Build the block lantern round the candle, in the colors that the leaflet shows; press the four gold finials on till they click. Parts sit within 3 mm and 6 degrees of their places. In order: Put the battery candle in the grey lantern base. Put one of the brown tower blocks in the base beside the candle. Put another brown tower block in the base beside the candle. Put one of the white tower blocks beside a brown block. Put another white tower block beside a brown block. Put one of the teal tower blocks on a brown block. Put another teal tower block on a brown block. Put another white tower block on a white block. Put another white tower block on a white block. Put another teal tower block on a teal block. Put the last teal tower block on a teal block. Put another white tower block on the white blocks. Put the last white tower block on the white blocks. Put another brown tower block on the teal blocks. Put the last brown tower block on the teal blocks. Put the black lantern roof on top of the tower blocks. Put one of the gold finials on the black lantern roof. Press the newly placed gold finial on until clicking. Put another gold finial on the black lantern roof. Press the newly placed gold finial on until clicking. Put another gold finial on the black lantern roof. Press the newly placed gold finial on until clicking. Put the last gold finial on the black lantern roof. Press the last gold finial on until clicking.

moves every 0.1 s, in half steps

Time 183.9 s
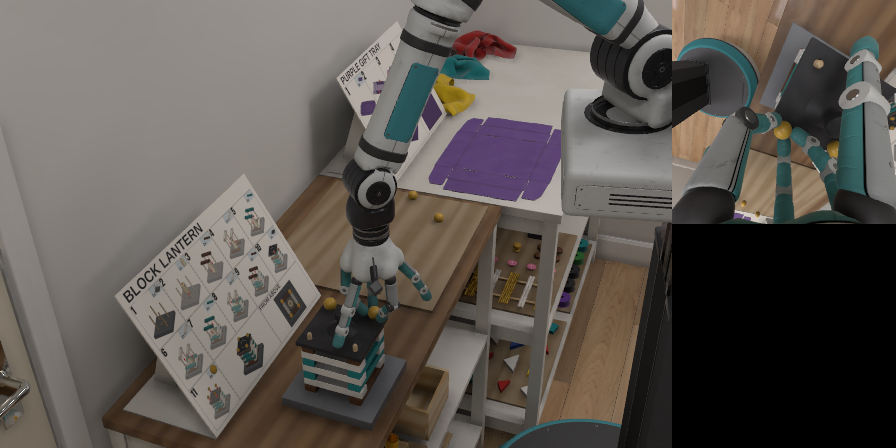C532 R507723541500600500439500579019t500481647i602467638m510513647r490514647l407470643e555572559

Rt500499500m501501500r499501500
Rt500499500
R504498502t500498500m502502500r499502500
R504496502r499501500
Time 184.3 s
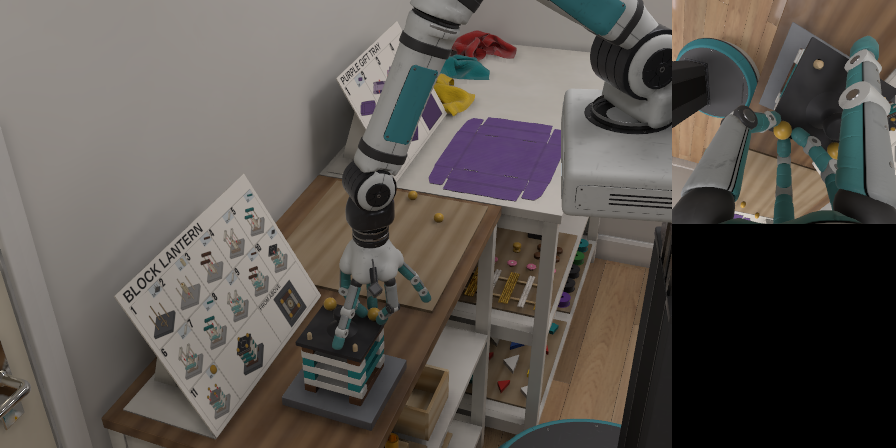C532 R507724541500600500439500579022t500480647i602467638m511514647r489516647l407469643e554572559

R504486502t500499500i504499497m502503500l493498496
R503474503t500503500i511497491m498498500r501498500l481494486
R503472503t500506500m496495500r503495500
R504476502
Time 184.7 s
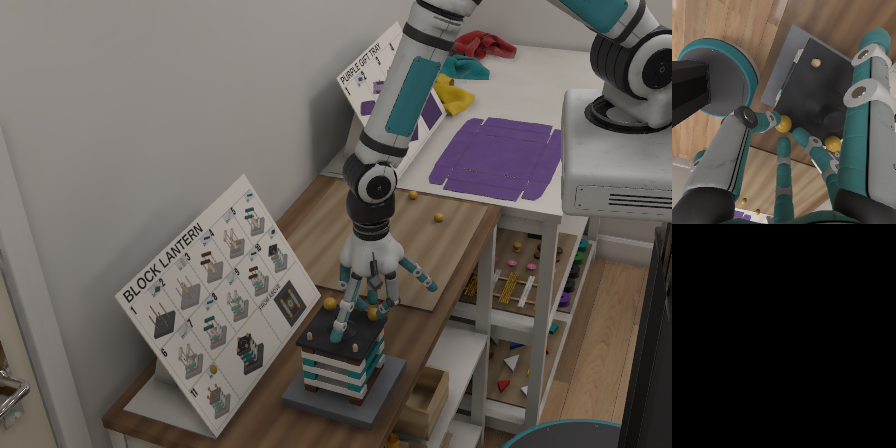C532 R507720541500600500438500579021t500481647i609465633m511514647r489515647l393465634e556570560

R503486500t500506499m496495499r504495499
Rt500506499m496495499r504495499
Rt500505500m496495500r504496500
Rt500504500m497495500r503496500
